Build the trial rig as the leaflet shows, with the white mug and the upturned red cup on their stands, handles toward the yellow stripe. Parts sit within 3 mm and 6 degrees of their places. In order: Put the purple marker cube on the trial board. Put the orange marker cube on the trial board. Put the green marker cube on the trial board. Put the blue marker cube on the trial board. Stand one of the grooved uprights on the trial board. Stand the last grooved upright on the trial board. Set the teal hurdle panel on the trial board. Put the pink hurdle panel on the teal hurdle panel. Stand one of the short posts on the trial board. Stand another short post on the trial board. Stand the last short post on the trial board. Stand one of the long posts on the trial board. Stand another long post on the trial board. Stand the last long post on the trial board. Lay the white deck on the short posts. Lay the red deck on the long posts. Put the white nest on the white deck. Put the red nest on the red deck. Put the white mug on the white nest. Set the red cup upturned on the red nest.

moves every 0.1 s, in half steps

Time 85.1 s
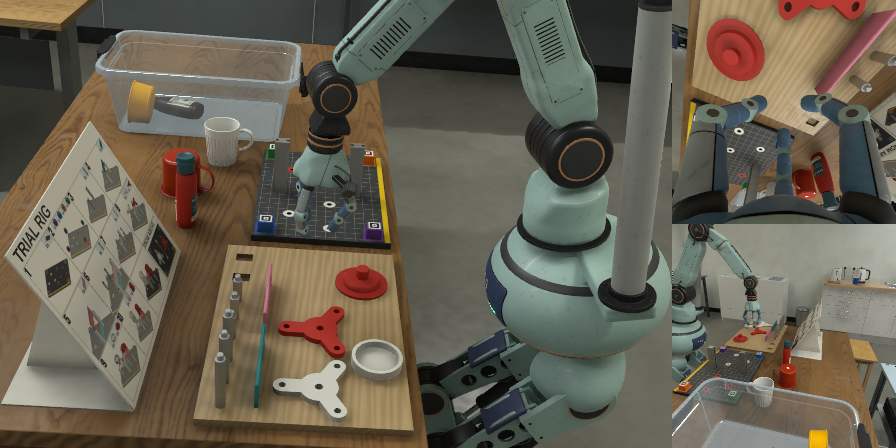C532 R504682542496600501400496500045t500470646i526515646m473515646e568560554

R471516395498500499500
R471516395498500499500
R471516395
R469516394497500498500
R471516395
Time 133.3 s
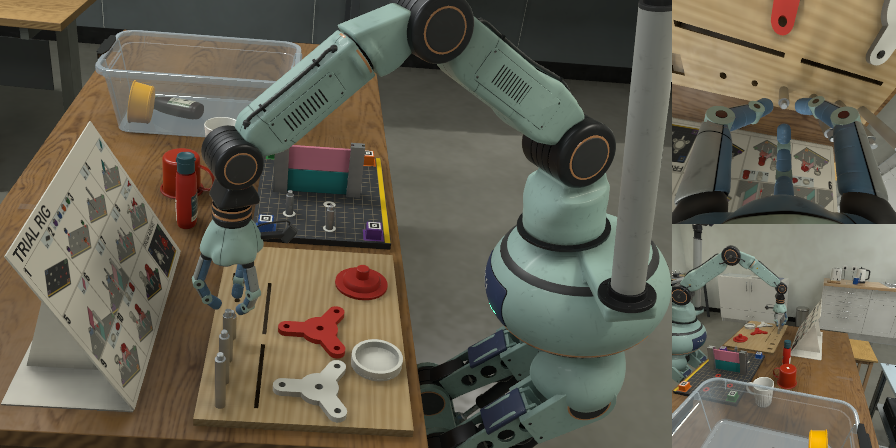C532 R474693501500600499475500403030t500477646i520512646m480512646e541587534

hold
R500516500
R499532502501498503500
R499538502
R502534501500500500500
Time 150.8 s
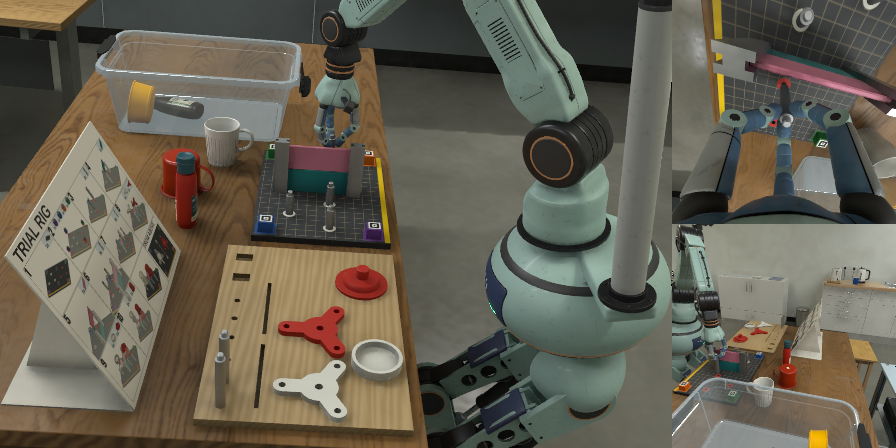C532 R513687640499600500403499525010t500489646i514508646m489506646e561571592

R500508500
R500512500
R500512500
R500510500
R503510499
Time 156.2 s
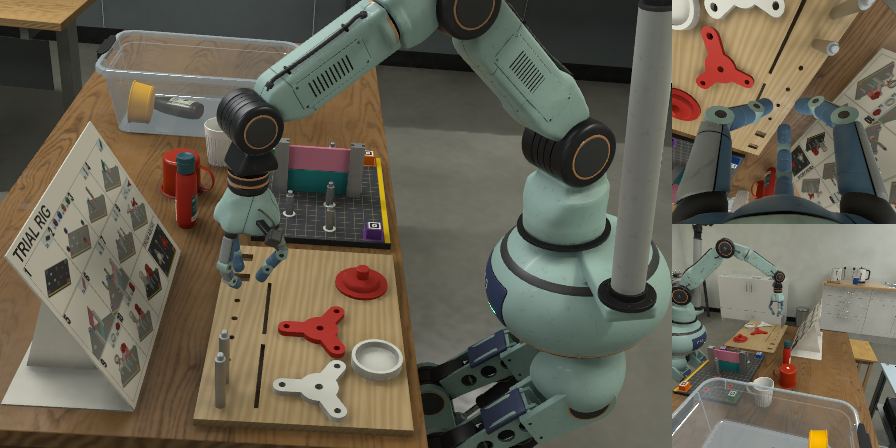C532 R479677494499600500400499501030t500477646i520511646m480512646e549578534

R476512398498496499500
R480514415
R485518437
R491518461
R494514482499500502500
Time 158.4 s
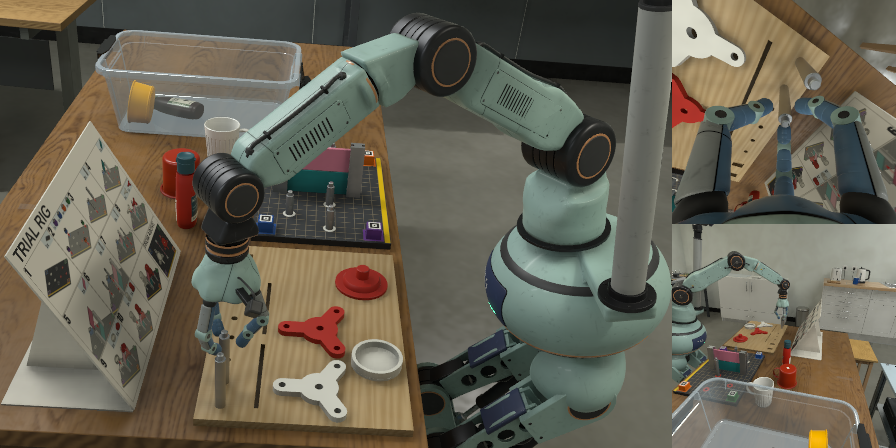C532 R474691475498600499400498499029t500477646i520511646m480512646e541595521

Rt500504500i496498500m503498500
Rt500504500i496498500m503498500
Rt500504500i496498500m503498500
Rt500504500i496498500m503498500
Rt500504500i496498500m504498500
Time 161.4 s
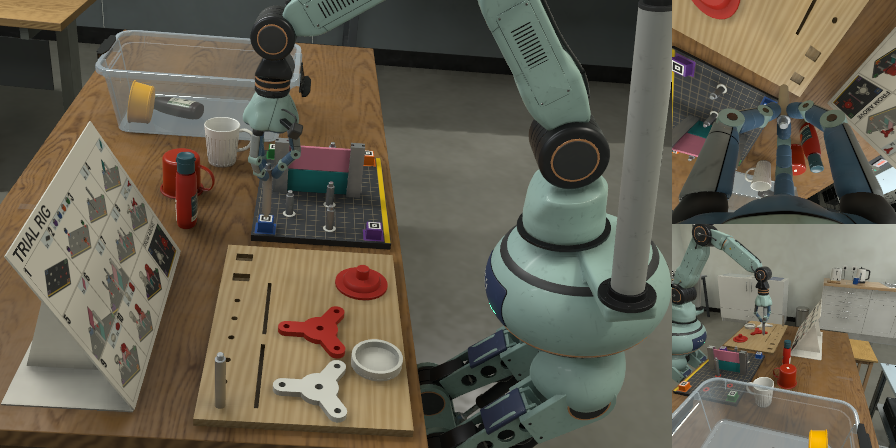C532 R483667565499600499400499499010t500487646i510506646m487507646e560565560

R509480607
R509480607
R510480605
R510480605
R509480607
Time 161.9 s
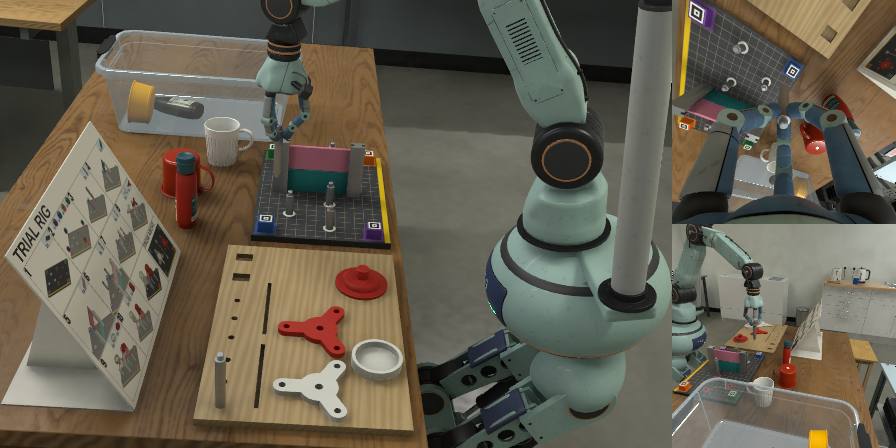C532 R486661594499600499400499499010t500487646i510506646m487507646e562564569

R509482607
R509482607
R510482605
R509482607
R510480610
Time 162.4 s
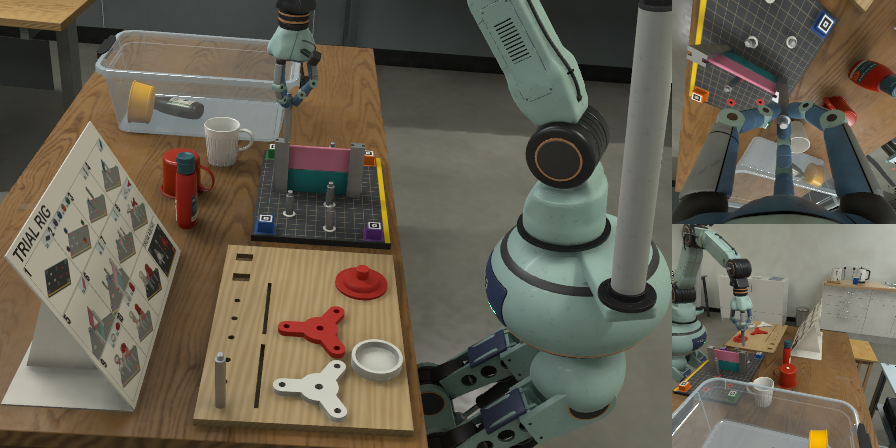C532 R489656623499600499400499499010t500487646i510506646m487507646e560568580

R509492607
R510510602
R509534595
R509564581
R506586558
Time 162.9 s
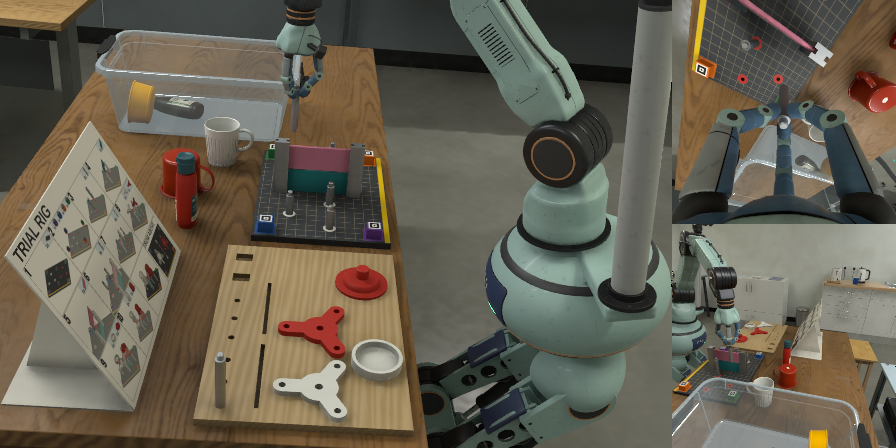C532 R491665648500600499400500499010t500487646i510506646m487507646e555577594

R503598537
R502590520
R502574508
R502554501
R501532498
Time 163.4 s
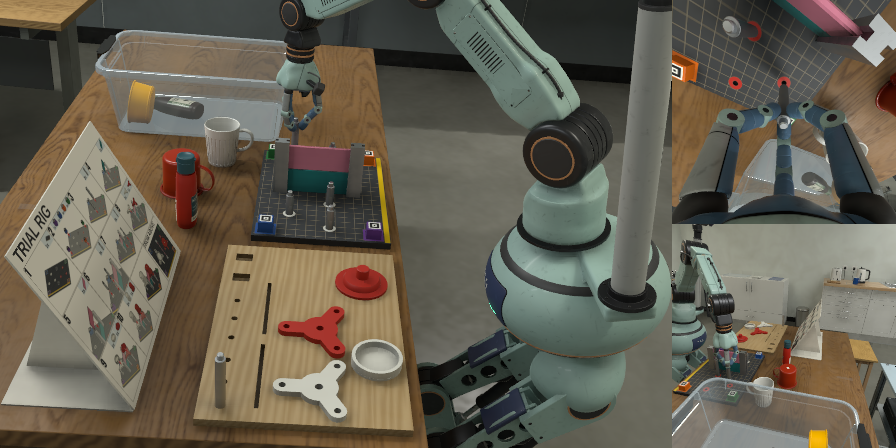C532 R492685652500600499400500499010t500487646i510506646m487507646e550585601

R501516498i486492491m514490491
R500510500
hold
hold
hold
R499508497
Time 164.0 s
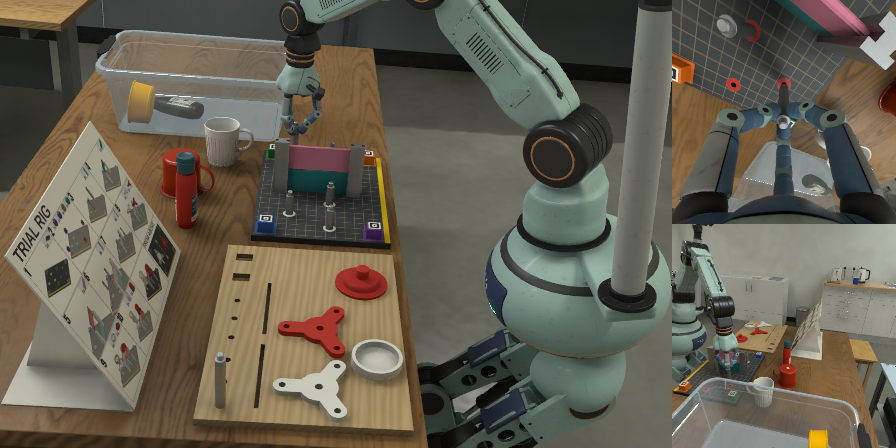C532 R492687652499600500400499499010t500487646i510506646m487507646e550586601

R500516496
R501518498
R500512500
R500510500
R498514499501500498500
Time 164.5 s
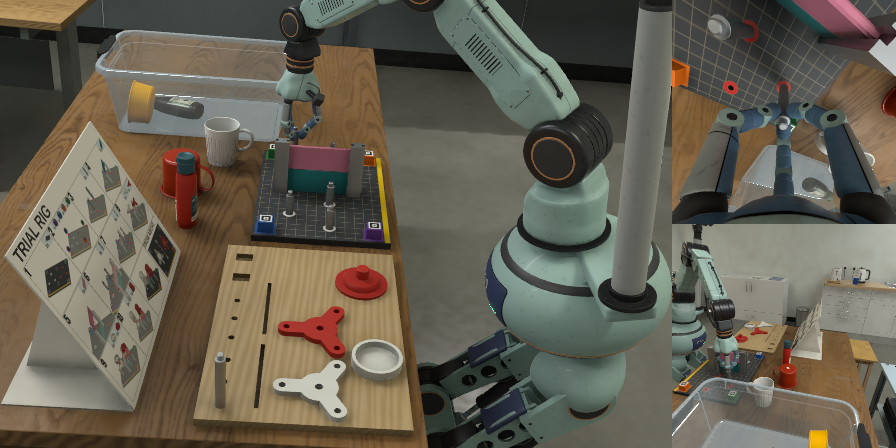C532 R492690652499600500400499499010t500487645i510506645m487507646e549587601

R498516499
R498518499499500497500
R500518500t500511495i487493493
hold
hold
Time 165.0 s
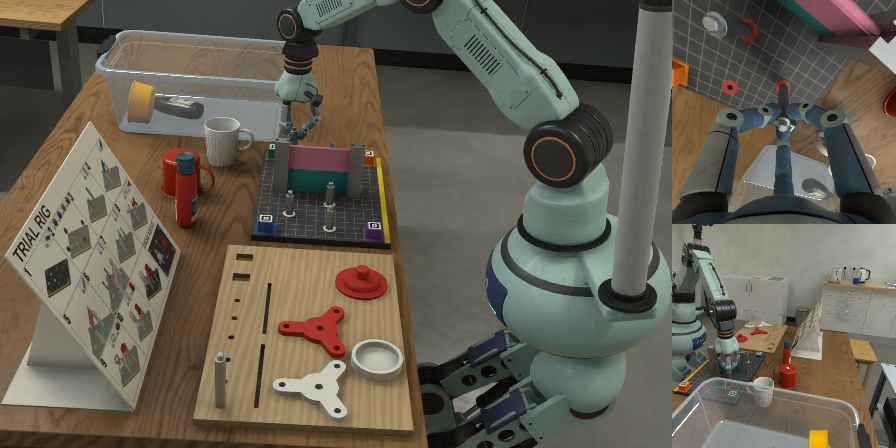C532 R491690652500600500400500499010t500487645i510506645m487507645e548588601

R503500499501500498500
R503488499503500499500
R501492498505500503500
R502498497505500503500
R504504498503500502500
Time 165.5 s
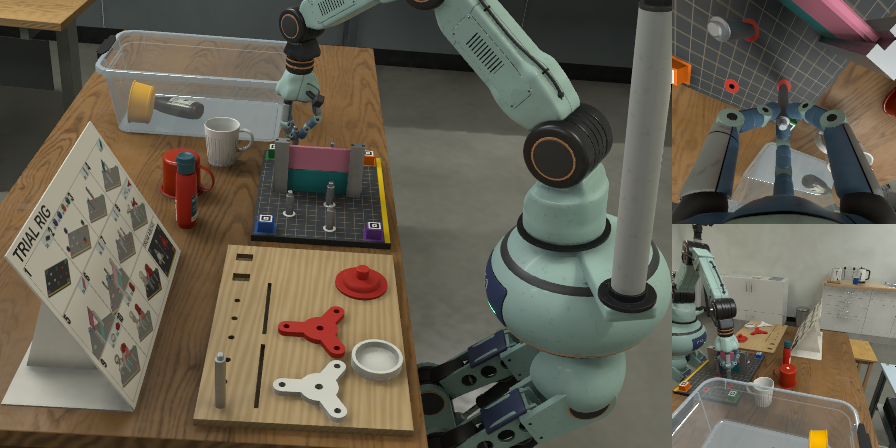C532 R492689652499600503400499499010t500487646i510506645m487507646e549586600

R500504500
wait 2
R500500500
Ri488493493m515491491
hold
R500496500
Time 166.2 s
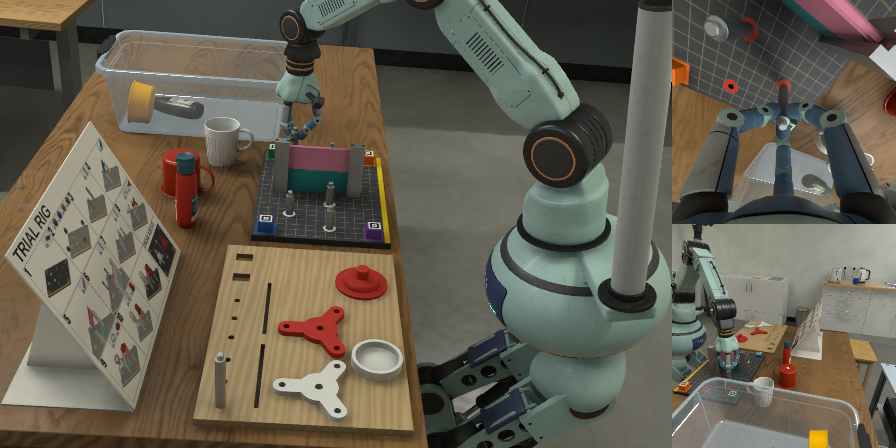C532 R492690652499600504400499499010t500487646i510506645m487507645e549586599

hold
R500500500
R500506500
R499510502
R499512502t499512493
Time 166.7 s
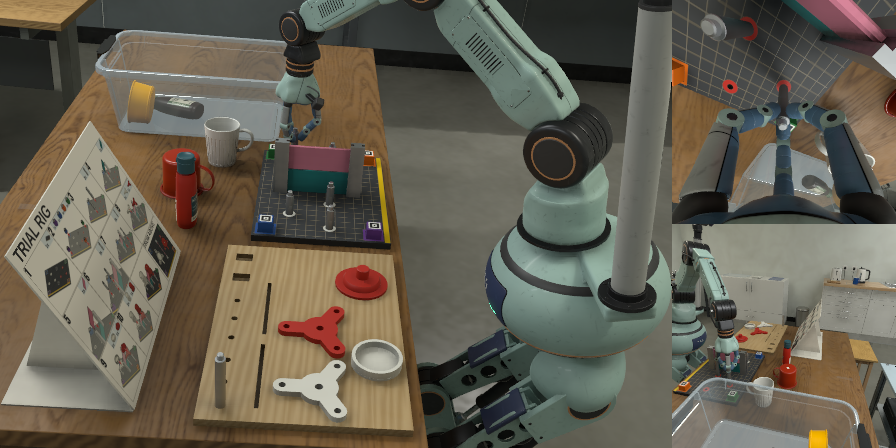C532 R491691652499600504400499499010t500487646i510506645m487507646e549586600

R500510500498500499500
R500508500
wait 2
Rt499509496i491494496m512493494
Rt500503499i497498499m504498498
Rt500499500i501501500m499500500
Rt500497500i503502500m497502500
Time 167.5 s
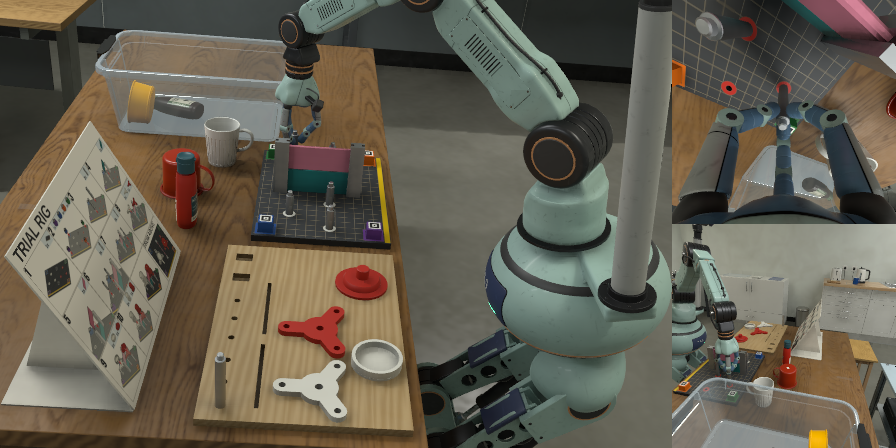C532 R491692652499600503400499499012t500486646i511506646m486507646e549587600

Rt500495500i504503500m496502500
Rt500492500i509505500m494504500
Ri507504501m496503501
hold
hold
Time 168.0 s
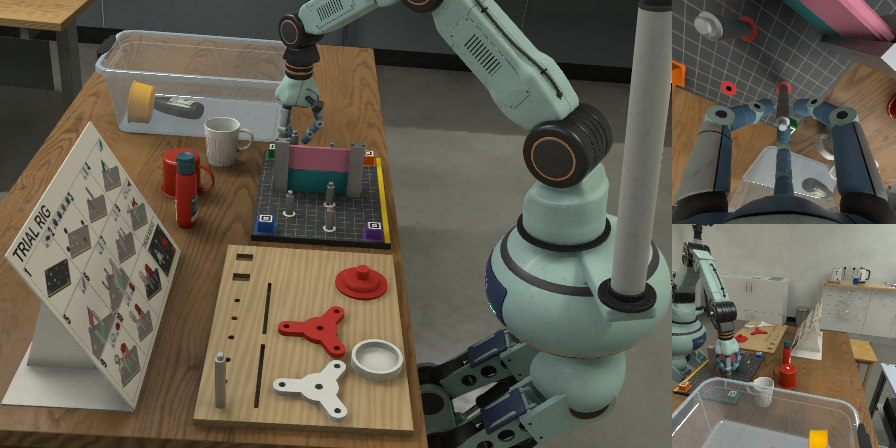C532 R491692652499600503400499499029t500477646i519511647m480511647e549587600

hold
Rt500500501
hold
R500496500
R500480500
R501458498
R500436486
R496422465
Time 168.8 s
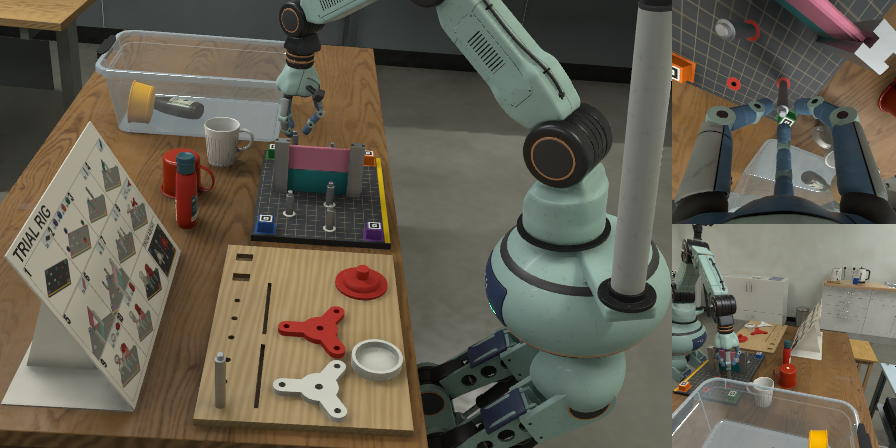C532 R491684651499600503400499499029t500477647i519511647m480511647e551583598

R494434433500498500500
R493460409498494499500
R490480395498492499500
R489492392498492499500
R490498390498492499500
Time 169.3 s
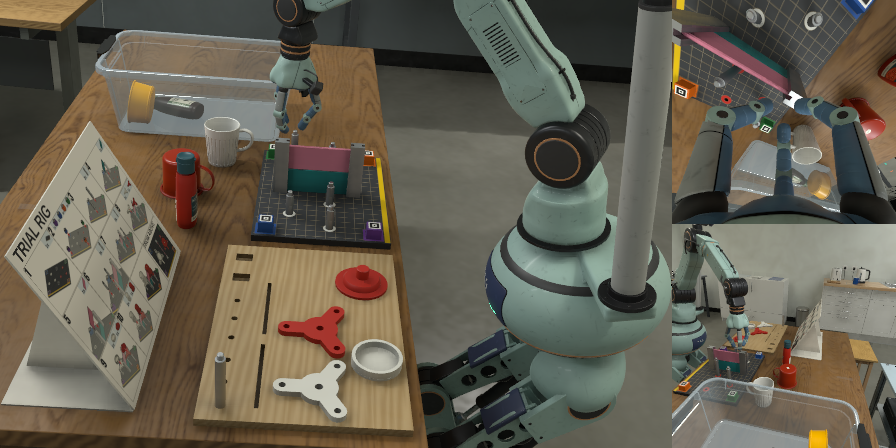C532 R489674627499600503400499494029t500477647i519511647m480511647e555572584

R492500391498490499500
R490502390498490499500
R489502389498490499500
R490504390497490501500
R490502390497490501500
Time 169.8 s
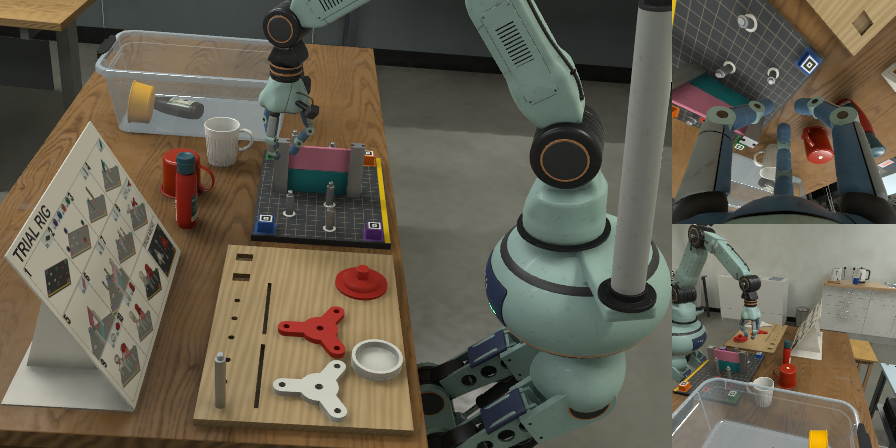C532 R486674597499600503401499485029t500477647i519511647m480511647e558567571

R492502391498490499500
R490502390498490499500
R489502389497490501500
R490502390497490501500
R491504389498490499500
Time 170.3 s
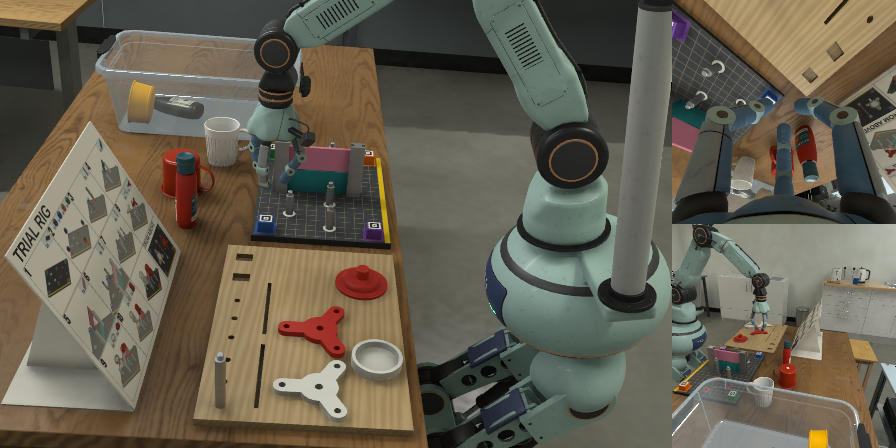C532 R484675567499600502403499476029t500477647i519511647m480511647e558566561

R490504390498490499500
R490504390498490499500
R490502390497490501500
R492502391497490501500
R490502390498490499500
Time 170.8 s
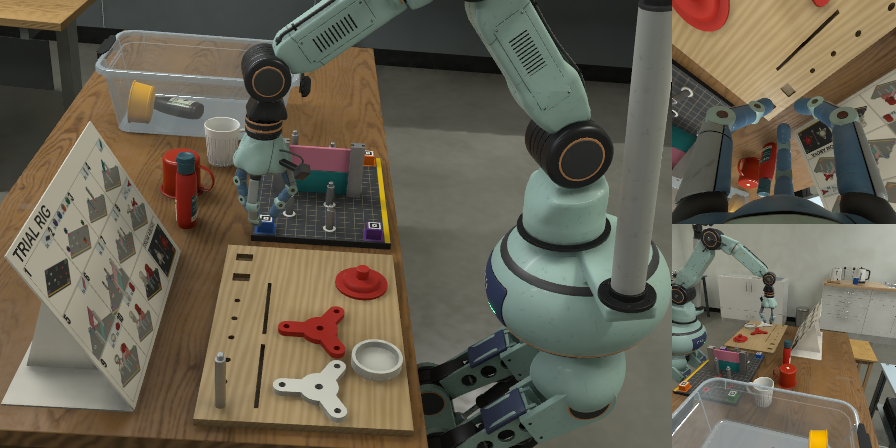C532 R481675537499600501406499467029t500477647i519511647m480511647e555569551

R491504393498490499500
R491504393497492501500
R490502390497490501500
R491502393497490501500
R491504393497490501500
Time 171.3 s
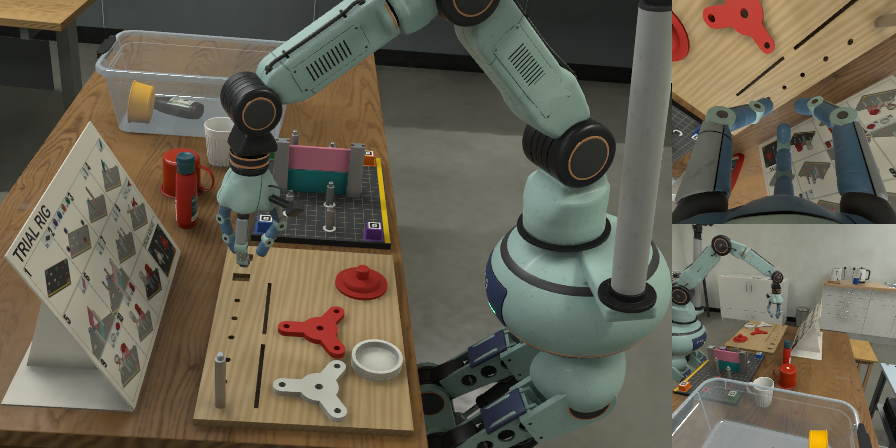C532 R478676508499600500409499458029t500477647i519511647m480511647e550575539

R490504390500490500500
R490504390500490500500
R490506390497490501500
R491508393497492501500
R490510398497494501500
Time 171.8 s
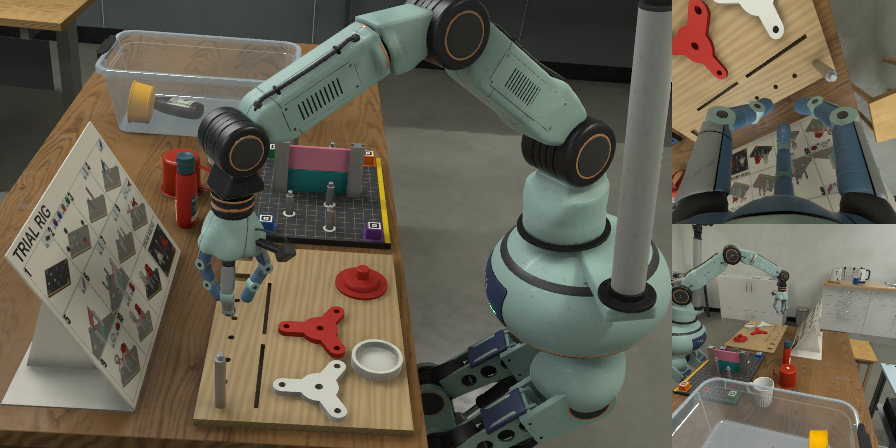C532 R476677478499600500413500451029t500477647i519511647m480511647e544588524

R492516418
R494518437
R497516463
R498514480
R500510493
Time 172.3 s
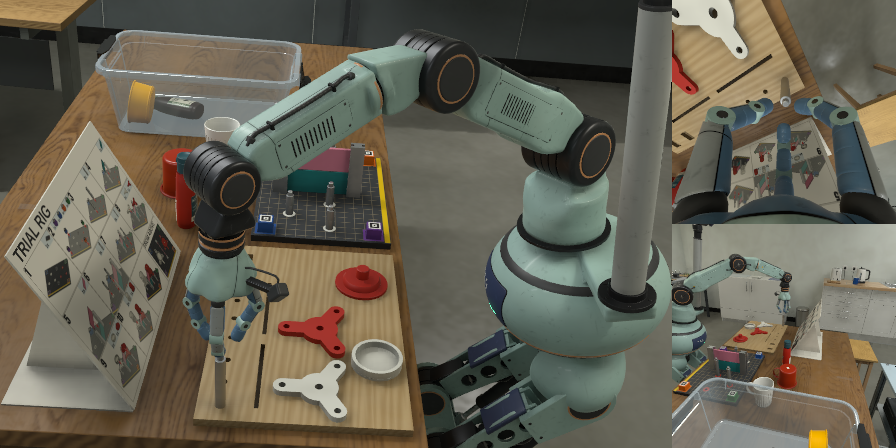C532 R474681463499600499414499450029t500477647i519511647m480511647e542599515

R500508500
R500504500
hold
hold
hold
R499516502
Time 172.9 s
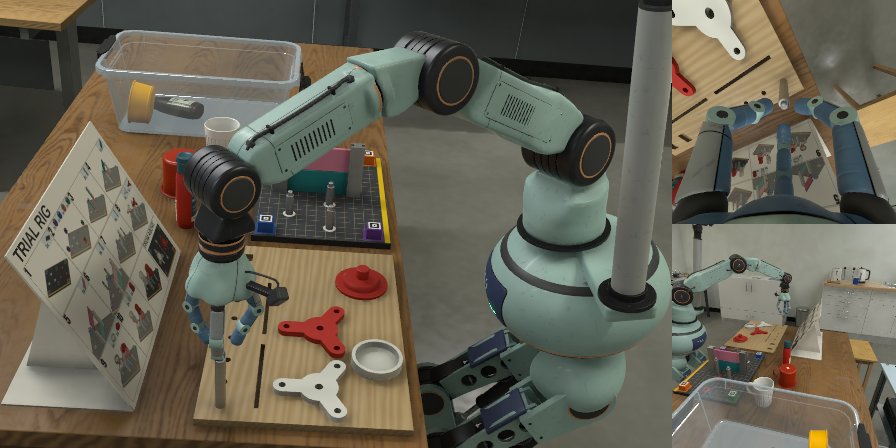C532 R474682463499600499414499449029t500477647i519511647m480511647e542599514

R500532500
R500538500
R500532500
R500522500
R500514500
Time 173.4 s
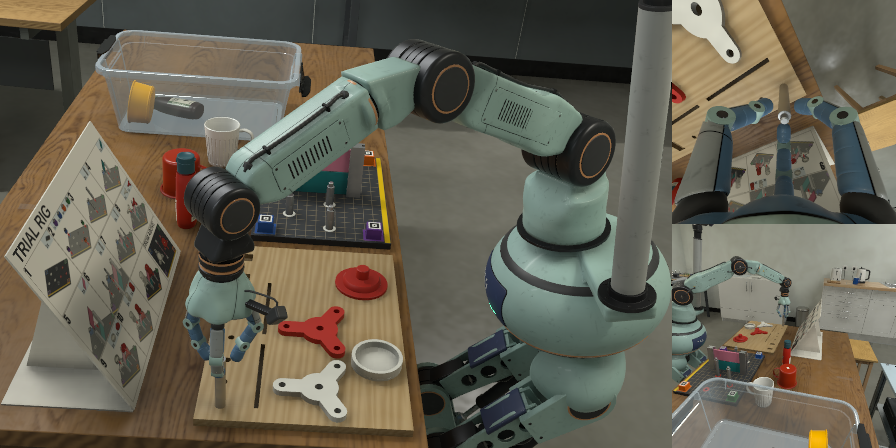C532 R474690463499600499414499449029t500477647i519511647m480511647e540602514

hold
hold
hold
Rt500506500i496498500m505498500
hold
Rt500506500i495497500m505497500
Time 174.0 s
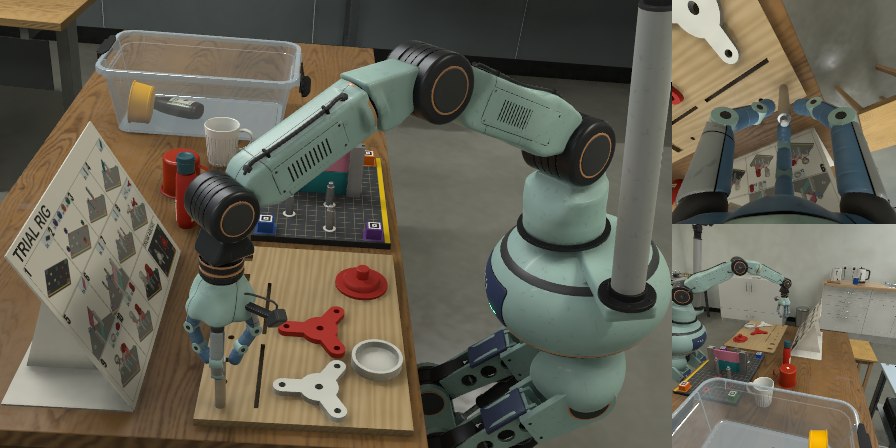C532 R474691463499600499414499449023t500481647i517510647m483510647e540602514

Rt500506500i495497500m505497500
Rt500506500i495497500m505497500
Rt500506500i495497500m505497500
Rt500502499i498499499m502499499
Rt500506496i492496495m507495495
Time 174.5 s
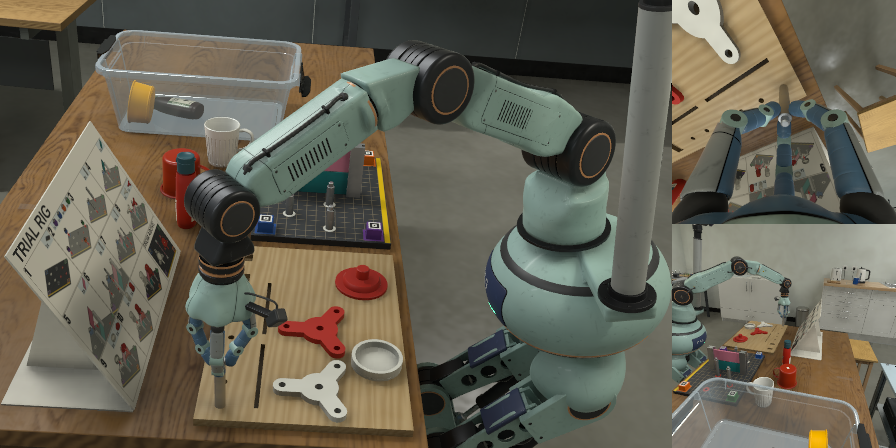C532 R474691463499600499414499449013t500487648i513508648m487508648e540602514

Rt500510493i486492491m513492491
Rt500514492i483490489m517490489
R500494500t500513493i484491490
R500482500t500512494i485491491
R502470513
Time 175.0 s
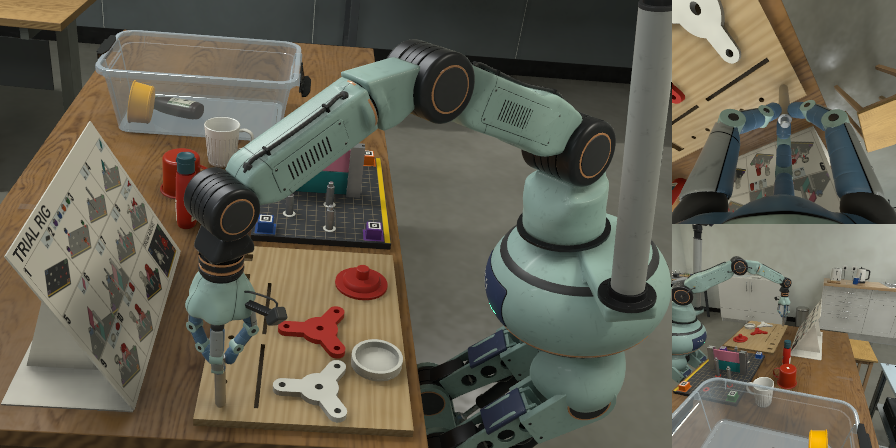C532 R474689463499600499414499449010t500488646i512507646m488507646e540602514

R506464532m516492491
R511460558
R516466585501500498500
R519470601
R520476609
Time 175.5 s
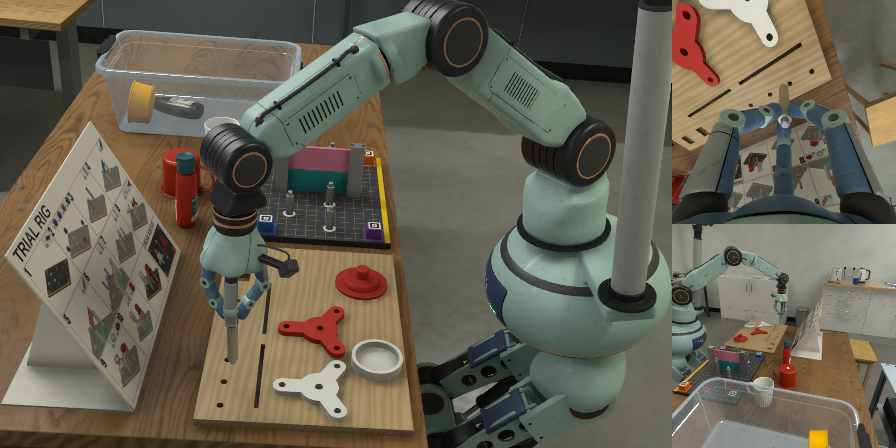C532 R478680480499600499414499449010t500488646i512507646m488507646e545586525

R520480609
R518482608
R518480608
R521480607
R520482609
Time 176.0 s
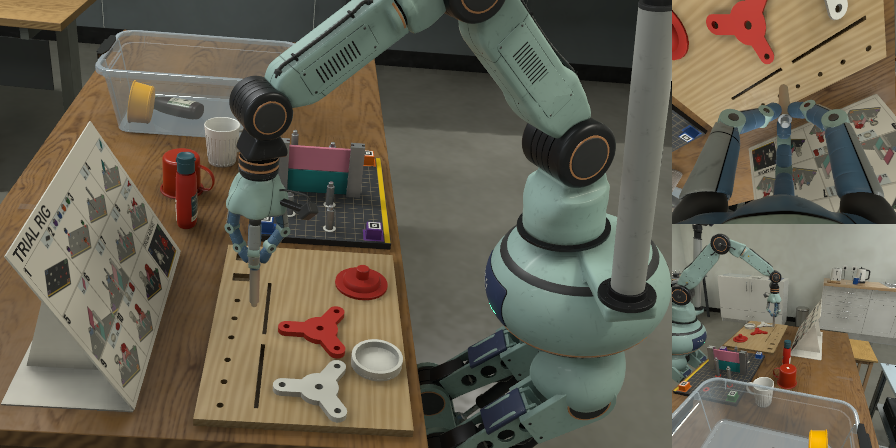C532 R483675509499600499414499449010t500488646i512507646m488507646e553572541

R520482609
R519482606
R519482606
R519482606
R519482606
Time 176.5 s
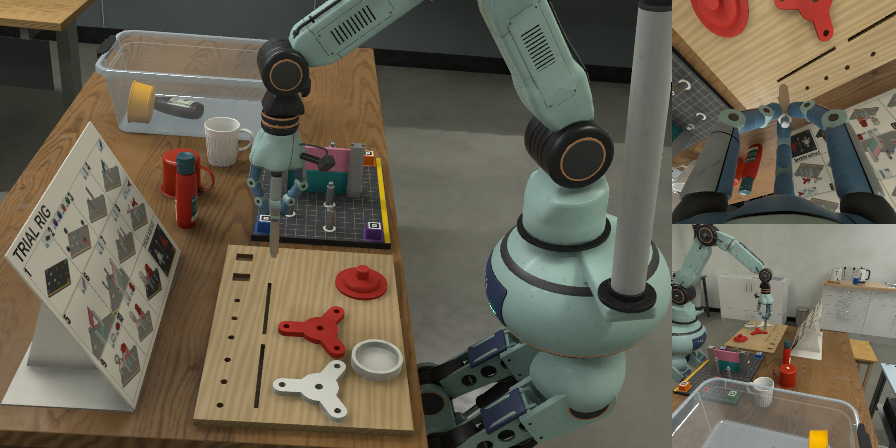C532 R489671539499600499414499449010t500488646i512507646m488507646e562564553

R519482606
R518482608
R520482609
R520482609
R520482609
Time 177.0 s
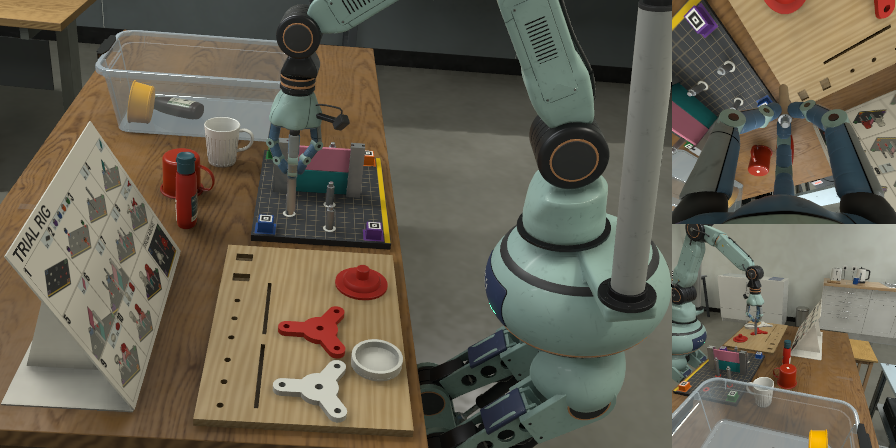C532 R494666568500600499414499449010t500488646i512507646m488507646e569560561

R519484606
R518484608
R518482608
R519482606
R520482609
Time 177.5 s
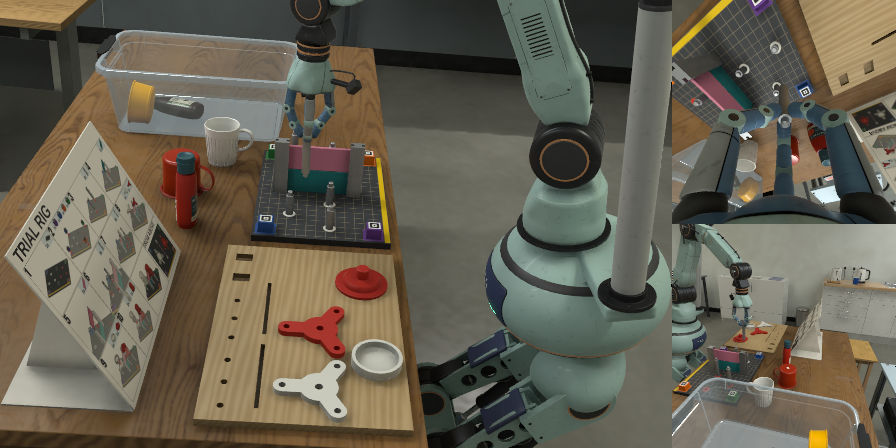C532 R500662597500600499414499449010t500488646i512507646m488507646e571559569

R518482608
R519484606m517492490
R519484606
R520484609
R519484606
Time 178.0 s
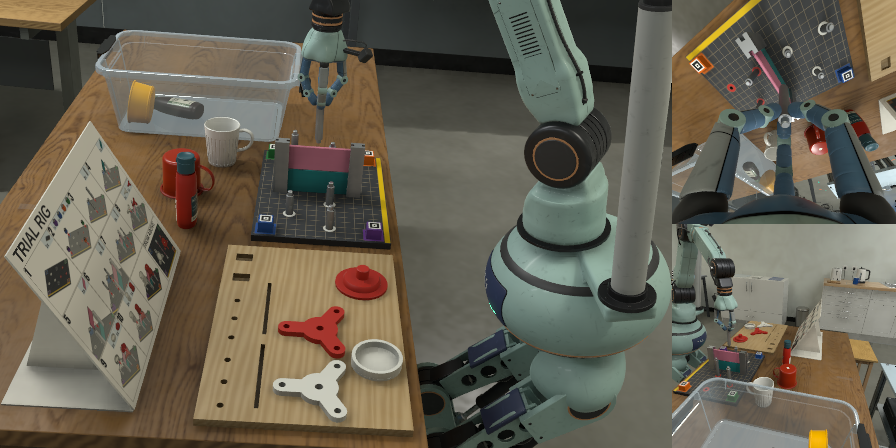C532 R505657626500600499414500449010t500488646i512507646m488507646e569562579

R520484609
R520492609
R519510606
R516534595502500501500
R515562578
